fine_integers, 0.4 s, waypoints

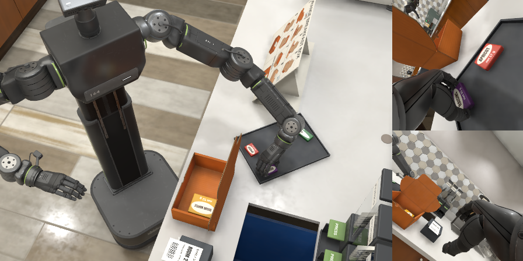R 364 -261 1152, 50 41 -76, 59 49 65, 62, tips 13 2 105, 18 76 105, 4 77 105, -10 77 102, -23 78 91. L 527 379 910, 26 -4 -97, 14 99 0, 54, tips 13 -9 104, 17 -75 105, 3 -75 105, -10 -71 102, -23 -71 92. Base. Camera 1073 -237 2323, -49 28 -83, 54 84 -3
36445,-26063,115248,11488,24454,8926,6185,1252,196,10450,1790,7603,10530,354,7678,10478,-1029,7697,10234,-2335,7809,9055,52727,37907,90981,2026,28735,-308,5351,1293,-871,10445,1722,-7464,10520,314,-7501,10510,-1034,-7051,10210,-2303,-7091,9193,0,0,0

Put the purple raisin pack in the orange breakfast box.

36454,-26047,115248,11494,24453,8945,6180,1260,206,10495,1786,7615,10529,359,7668,10476,-1038,7758,10233,-2339,7827,9110,51817,37989,96841,1952,28712,-307,3907,1341,-2248,10313,1720,-6692,10523,321,-6952,10439,-1027,-6870,10208,-2314,-7088,9191,2,-2,-2
